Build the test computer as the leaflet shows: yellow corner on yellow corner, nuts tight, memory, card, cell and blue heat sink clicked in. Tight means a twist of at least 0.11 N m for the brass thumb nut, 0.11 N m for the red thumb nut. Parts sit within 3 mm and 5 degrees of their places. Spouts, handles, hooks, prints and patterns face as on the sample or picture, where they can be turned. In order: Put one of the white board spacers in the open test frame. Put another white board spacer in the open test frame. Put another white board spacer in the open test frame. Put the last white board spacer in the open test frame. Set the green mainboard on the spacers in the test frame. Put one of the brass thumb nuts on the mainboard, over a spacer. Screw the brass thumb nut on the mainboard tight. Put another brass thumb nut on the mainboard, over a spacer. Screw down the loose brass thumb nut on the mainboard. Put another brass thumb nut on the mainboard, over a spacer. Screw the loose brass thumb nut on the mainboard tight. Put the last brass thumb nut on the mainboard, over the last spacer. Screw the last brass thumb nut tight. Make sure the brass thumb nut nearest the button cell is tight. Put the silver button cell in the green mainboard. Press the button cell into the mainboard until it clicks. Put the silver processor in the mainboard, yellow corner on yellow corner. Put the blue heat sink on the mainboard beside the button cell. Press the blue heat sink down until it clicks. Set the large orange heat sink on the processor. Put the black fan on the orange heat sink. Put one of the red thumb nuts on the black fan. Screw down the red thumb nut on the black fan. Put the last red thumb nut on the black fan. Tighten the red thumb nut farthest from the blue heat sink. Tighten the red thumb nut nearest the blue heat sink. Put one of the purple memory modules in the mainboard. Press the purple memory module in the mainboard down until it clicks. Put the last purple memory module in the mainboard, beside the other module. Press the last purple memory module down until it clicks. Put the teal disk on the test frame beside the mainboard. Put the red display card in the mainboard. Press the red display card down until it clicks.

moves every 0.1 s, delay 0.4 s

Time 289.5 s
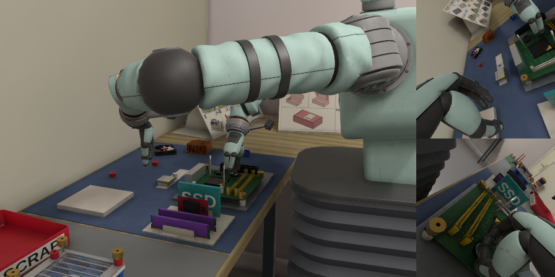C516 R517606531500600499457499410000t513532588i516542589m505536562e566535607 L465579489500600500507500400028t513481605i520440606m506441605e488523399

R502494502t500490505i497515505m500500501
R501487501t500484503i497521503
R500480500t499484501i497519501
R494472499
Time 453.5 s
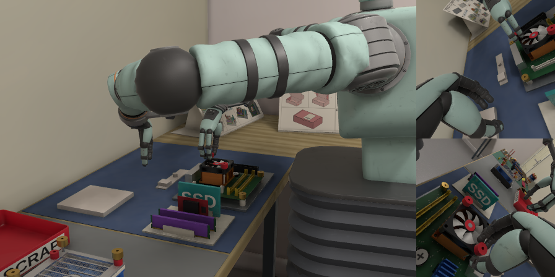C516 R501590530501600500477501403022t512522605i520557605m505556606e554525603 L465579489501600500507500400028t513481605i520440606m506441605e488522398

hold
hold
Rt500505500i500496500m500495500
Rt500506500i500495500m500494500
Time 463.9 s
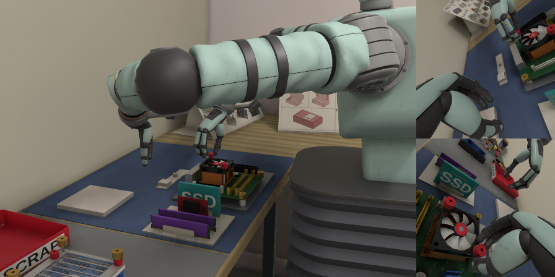C516 R501589529501600500422501438022t513522604i520556606m505557605e556525604 L465579489501600500507500400028t513481605i520440606m506441605e488522398

R501491500t500497500i500504500m500503500 L506501493500502500500t500494500i500506500m500505500
R500483502 L511503484501504500500
R496478512500497500500 L517505474503508499500t500494500i500506500m500505500
R491477523500495500500 L524508466504512499500t500498499i500502499m500501499
R486480535500493500500 L528511460505517499500t500492498i500505499m500504499
R482485544500491500500 L529513458505520499500t500498500i500502500m500501500
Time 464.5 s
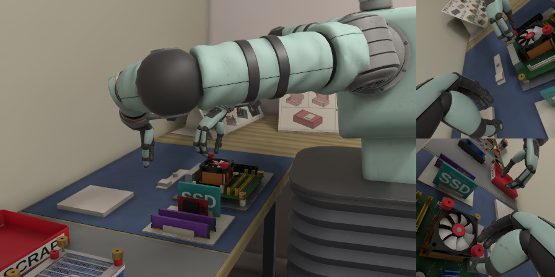C516 R501586530501600500422500438026t513520604i520559606m505559605e557522605 L467580486500600501504501400021t513477605i520444606m506444605e490523395

R480488548500490500500 L527516461505519499500t500492498i499505499m500504499
R481490547500490500500 L523518468504515499500t501487495i499507497m499507497
R483494542500491500500 L515518480502510499500t500502500i500499500m500501500
R486500536500493500500 L508515490501506499500t500506502
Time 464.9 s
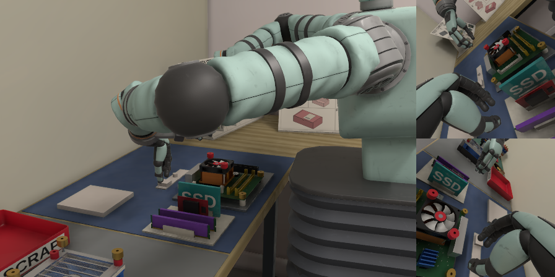C516 R494577547501600500430501429028t513519604i520560606m505560605e563512608 L480586467502600508476509403011t513472604i520449605m506447605e499526380

R491507524500496501500 L504509496t499509503
R496511511500498501500 Lm500498501
R500507504
hold
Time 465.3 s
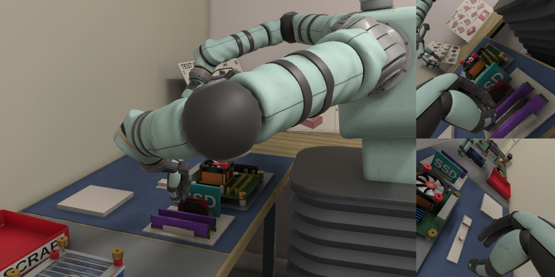C516 R487576564501600499438500421028t513519604i520560606m505560605e565514609 L485593460505599511464512408006t513469603i520450604m505450604e505531374

hold
hold
hold
hold
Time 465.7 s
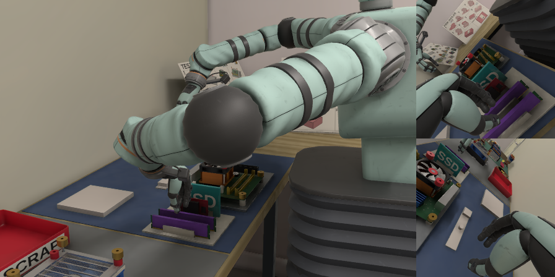C516 R485579567500600499440500420028t513519604i520560606m505560605e565517609 L485594460505599511463512408012t513473604i520448605m505448605e505531374

hold
L501498501
hold
L501499500
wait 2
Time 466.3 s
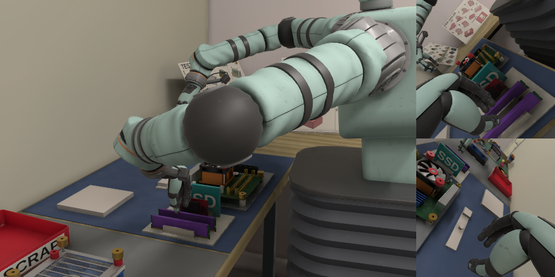C516 R486579567500600499440500420028t513519604i520560606m505560605e565517609 L485594460505599511463512408012t513473604i520448605m505448605e505531374

L500506499
L500513499501500500500
L501514500
L501512499501500500500
L501509499
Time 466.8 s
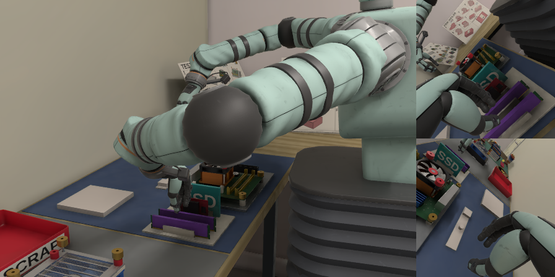C516 R486579567500600499440500420028t513519604i520560606m505560605e565517609 L485596460505599511463512408012t513473604i520448605m505448605e505532374

L501506500
hold
hold
L501499500
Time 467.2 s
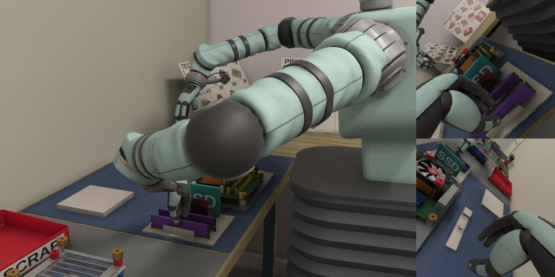C516 R485579567500600499440500420028t513519604i520560606m505560605e565517609 L485602460505599513463514408012t513473604i520448605m505448605e506536375

hold
Lt500498500i500502500m500502500
Lt500496500i500504500m500505500
hold
Lt500496500i500504500m500505500
Lt500496500i500504500m500505500
Lt500501500i500505500m500500499
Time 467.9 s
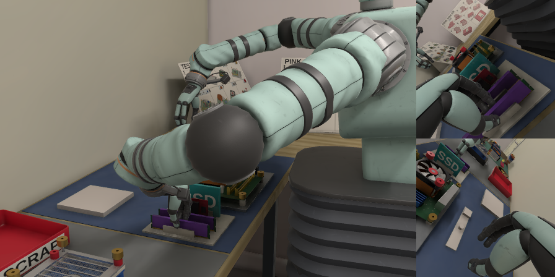C516 R486579567500600499440500420028t513519604i520560606m505560605e565517609 L485603460505599513463514408011t513472604i520449605m505449605e506537375

Lt500498499i500501499m500501499
Lt501493497i499502498m500503498
Lt501490497m500504499
hold
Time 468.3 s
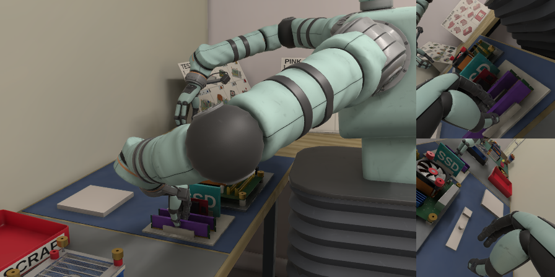C516 R486579567500600499440500420028t513519604i520560606m505560605e565517609 L485603460505599513463514408004t513470605i520453606m506453606e506537375

Lt501492498i499503499
Lm499504498
hold
L501497499
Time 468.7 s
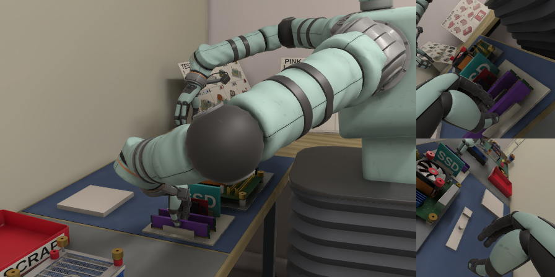C516 R485579567500600499440500420028t513519604i520560606m505560605e565517609 L485603460505599513463514408003t513469604i520453605m506453605e506537375

L501490499
L501480500
L502467502500503501500e495481499
L504457505500508502500e493476501
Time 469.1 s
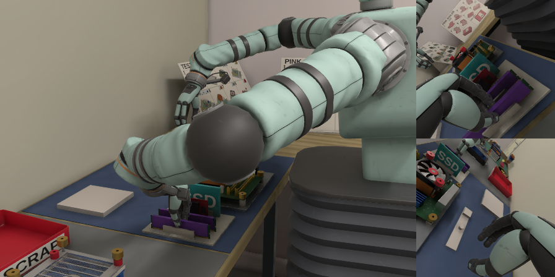C516 R486579567500600499440500420028t513519604i520560606m505560605e565517609 L485603460505599513463514408003t513469604i519453605m505453605e506537375

L510455515500516503500
L517458526499523505500
L522469534498526506500
L523480537498527506500
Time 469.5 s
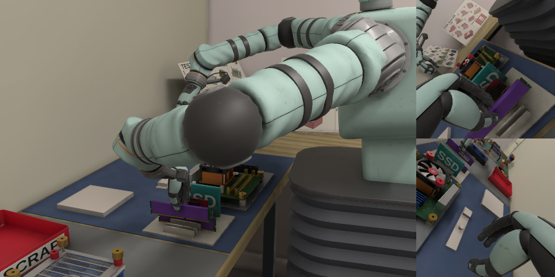C516 R485579567500600499440500420028t513519604i520560606m505560605e565517609 L486587461504599512455513412003t513469604i519453605m505453605e504529374

L523488536498528505500
R501498500 L523492535497529505500
L523495535497528505500
L524498535497528505500
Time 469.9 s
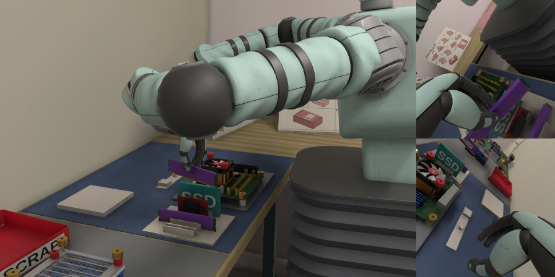C516 R485579567500600499440500420028t513519604i520560606m505560605e564517609 L495575477499600509423505437003t513469604i519453605m505453605e494526387

L524500535497528504500t500493498i500503499m500504498
L523503535496528504500
L524508537496528505500
L525513537496527504500
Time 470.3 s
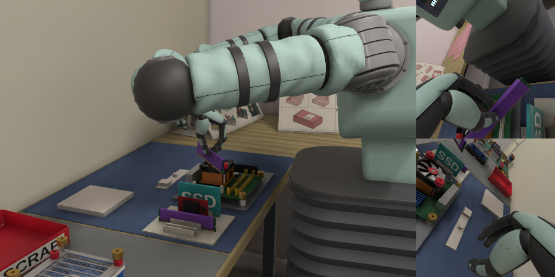C516 R485579567500600499440500420028t513519604i520560606m505560605e565517609 L505574493495600505403496476003t513469604i519453605m505453605e485526412

L522522532496524503500
L518529525497520503500
L511527514498513502500
L505520504499507501500
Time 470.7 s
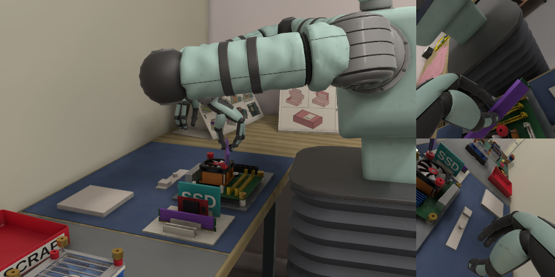C516 R486579567500600499440500420028t513519604i520560606m505560605e565517609 L515580509490600500402490520003t513469604i520453605m506454605e486526442

L501511500
L501503499501501501500
hold
L501498499
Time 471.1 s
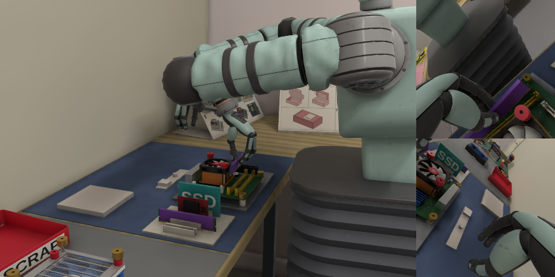C516 R486579567500600499440500420028t513519604i520560606m505560605e564517609 L519590515488599499408489537003t513469604i520453605m506454605e492532457

hold
hold
L500498498
L500498497
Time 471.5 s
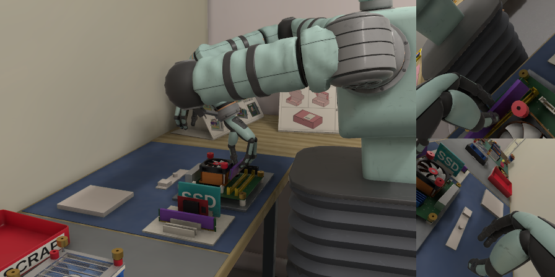C516 R486579567500600499440500420028t513519604i520560606m505560605e565517609 L519591515487599499408488538003t513469604i520453605m506454605e492533457

hold
hold
hold
L501500499500501498500
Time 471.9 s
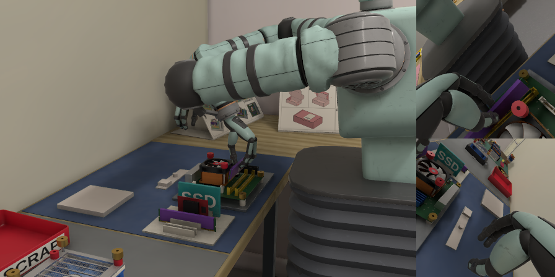C516 R486579567500600499440500420028t513519604i520560606m505560605e565517609 L519591515487599499408488538003t513469604i520453605m506454605e492533457

L501500499499502496500
L501500499499502496500
L500501498500502497500
L500501498500501498500
L501502499
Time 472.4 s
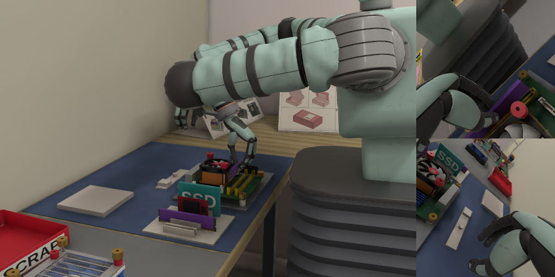C516 R486579567500600499440500420028t513519604i520560606m505560605e565517609 L519592515490599499408491539003t513469604i520453605m506454605e492533457

L501502499
L501501498
L501500499501500500500
L501500499502500500500
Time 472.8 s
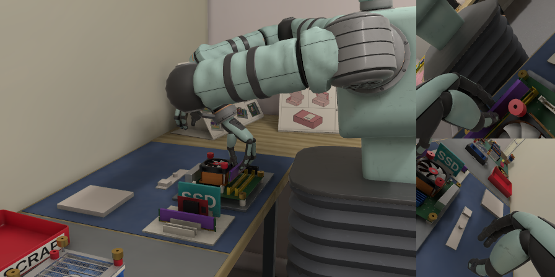C516 R486579567500600499440500420028t513519604i520560606m505560605e565517609 L519593515494600499409495541003t513469604i520453605m506454605e493535457

L500500499503500499500
L500500499503500499500
L500500498503500499500
L501500497502500499500
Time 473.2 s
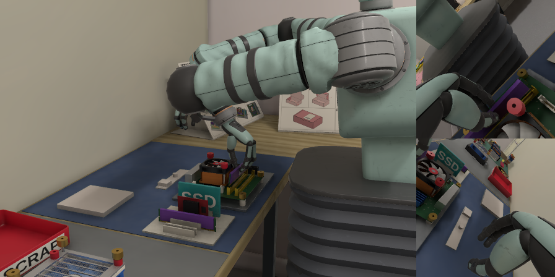C516 R486579567500600499440500420028t513519604i520560606m505560605e565517609 L519594515494600499409495541003t513469604i520453605m506454605e493536457

L501500498501500499500
hold
hold
L500500499500500499500t500490496m499506497
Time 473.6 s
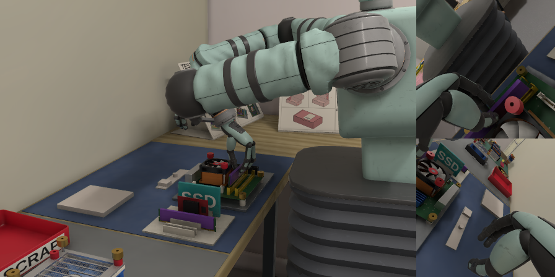C516 R486579567500600499440500420028t513519604i520560606m505560605e565517609 L519594515495600504409494540003t513469604i520453605m506454605e492537455

L500501499499500499500t501482493i498507498m499509495
L500502499499500499500t502475488i498511496m499513493
L500502499
L501504499
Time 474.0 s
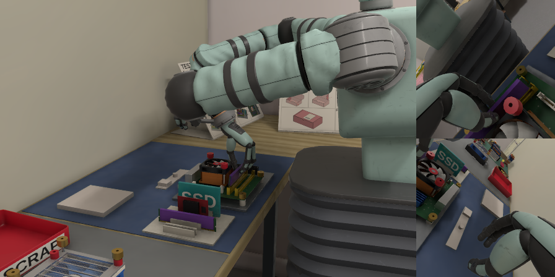C516 R486579567500600499440500420028t513519604i520560606m505560605e565517609 L519594515496600504409495540003t513469604i520453605m506454605e492538455

L501505500
Lm502513493
hold
hold
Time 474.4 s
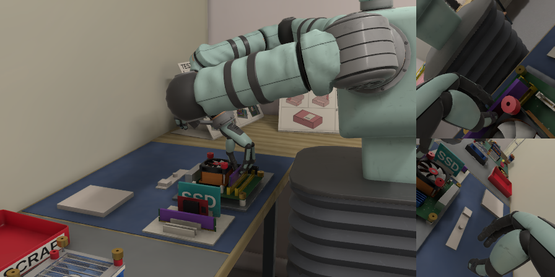C516 R486579567500600499440500420028t513519604i520560606m505560605e565517609 L519595515498600503409497540001t512467604i520454605m502454604e493538455

L500500499t500487495i498506498m499507496
L500499498t499500500i499500500m497501500
L500499498t499501500i500499500m496499500
Lt499501500i500498500m497498500
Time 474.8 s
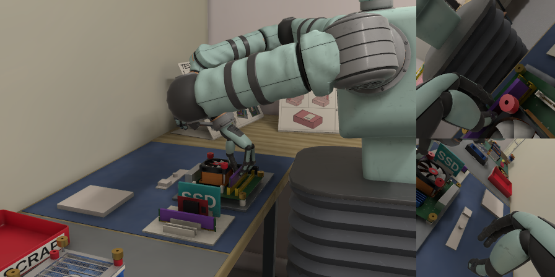C516 R486579567500600499440500420028t513519604i520560606m505560605e565517609 L519596515498600503409497540001t513467604i521454605m506454604e493539455

L500498499t499502500i500498500m498498500
L500497499i500498500m499498500
L500495499t500503500
L500492499
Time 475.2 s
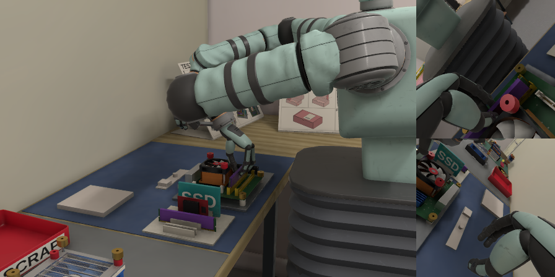C516 R486579567500600499440500420028t513519604i520560606m505560605e565517609 L519596515498600503409497540004t513469604i521452605m503452605e493539455

L500492499
L501493499
Lm501500500
Li500499500m502499500
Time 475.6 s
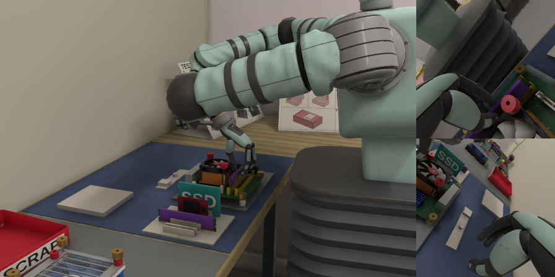C516 R486579567500600499440500420028t513519604i520560606m505560605e565517609 L519595515498600503409497540007t512470604i520450605m502451605e492537455

hold
Lm502499500
L501498498t500498500i499503500m502502500
L502498498501499503500t500496500i499505500m501504500
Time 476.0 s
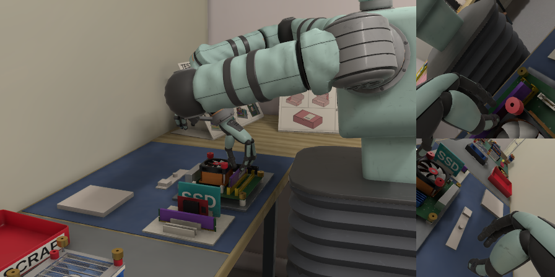C516 R486579567500600499440500420028t513519604i520560606m505560605e565517609 L519593515498600503409497540009t513472604i521450605m503450605e492536455

L503498498502498507500i500505500m500505500
L503498498503497509500t500496500i500506500m500505500e496493498
L502498498502497508500t500496500i500505500m500505500
L501500499501499505500m500504500
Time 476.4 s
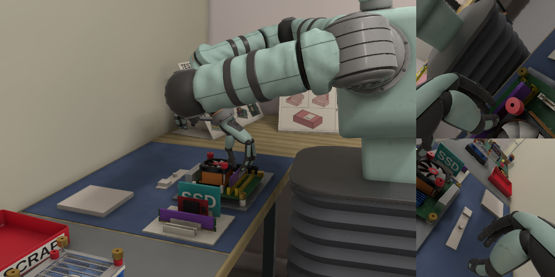C516 R486579567500600499440500420028t513519604i520560606m505560605e565517609 L519593515497600503409496540008t513471604i520450606m505450605e492536455

L500502499t500496500
L500504499t500497499i499503499m500502499
L500505499t500496499i499503499m500501500
L500506499t501493497i499505498m500501500
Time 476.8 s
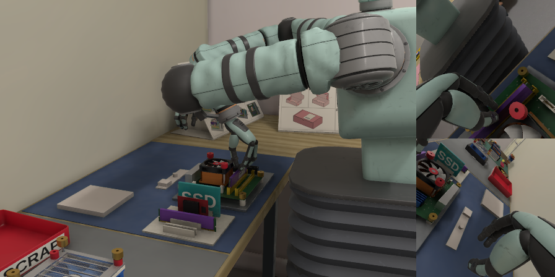C516 R486579567500600499440500420028t513519604i520560606m505560605e565517609 L519593515485599506408484536000t513466604i520456606m505456605e491534454

L499507500
L499509500
L498510500
L498512500
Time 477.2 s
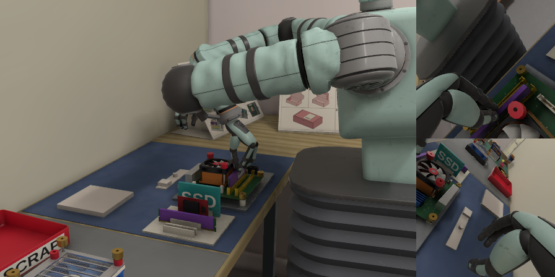C516 R486579567500600499440500420028t513519604i520560606m505560605e565517609 L519594515484599506408483536000t513467605i520458605m505461603e491535454

L497514501
hold
hold
L497511500t500491498i498505498
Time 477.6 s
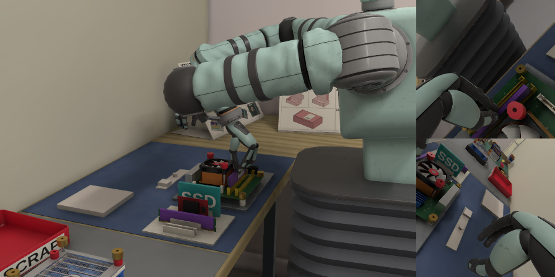C516 R486579567500600499440500420028t513519604i520560606m505560605e564517609 L519595515484599507408483536000t513467604i520459605m505463601e491536454

L497512500
L497513500t500489497i498506498m500499502
hold
L499499500500500500500t500488495i498508497m500500501
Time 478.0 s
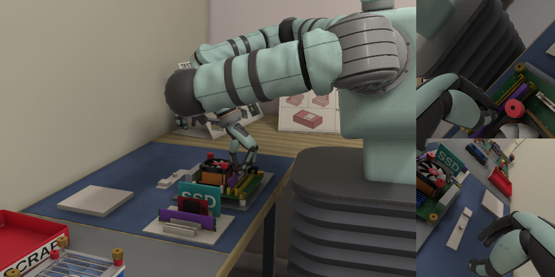C516 R486579567500600499440500420028t513519604i520560606m505560605e564517608 L519596515484599507408483536000t514466604i520458605m505463601e492536454

Lt501487495m500501501
Lt501487495i497509497m500502499
hold
Lt500487494m500503498
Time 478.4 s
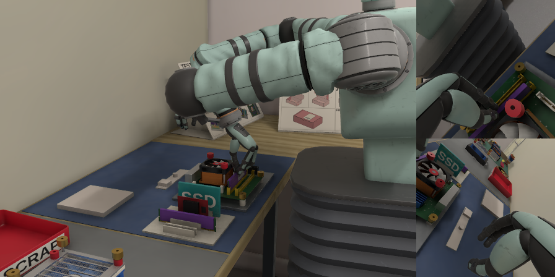C516 R486580567500600499440500420028t513519604i520560606m505560605e564517608 L519595515484598507409482536000t514465604i520458606m505462603e491536454

Lt501485494i498508496
Lt501488495i499505498m500501499
L499499499t500498498i500497500m500494501
L499494498499500500500t499506500i500490501m501488502
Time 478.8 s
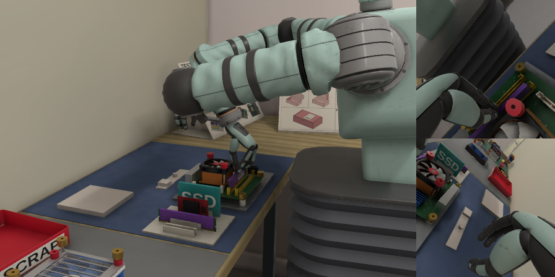C516 R486579567500600499440500420028t513519604i520560606m505560605e565517609 L519595515484598507408483536000t513465604i520459605m505462603e491536454

L499486498t499509501i501487502m501487503
L496479491502495498500i500490500m500490502
L490476481506488496500
L485483473508482494500t500502500
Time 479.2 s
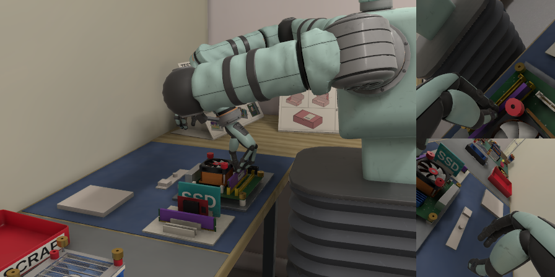C516 R486579567500600499440500420028t513519604i520560606m505560605e565517609 L518594515484599506408483536000t513466603i520458606m505458603e491535454

L482493469508477492500
L481499469508475490500
L482501472508476490500
L484501474507476489500
